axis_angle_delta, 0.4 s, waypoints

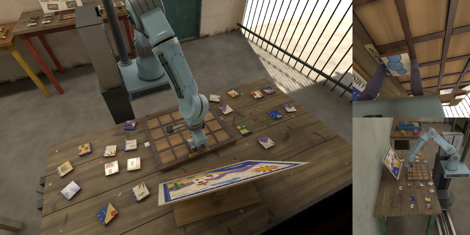R 90 -515 44, 5 5 -100, -1 100 5, 51. Base. Camera -113 -899 656, 22 63 -75, 93 -37 -4

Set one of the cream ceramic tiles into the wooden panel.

position: -0.2 -0.2 -0.9; rotation: 0.39 -0.89 -0.21 1.1; gripper: 4.6
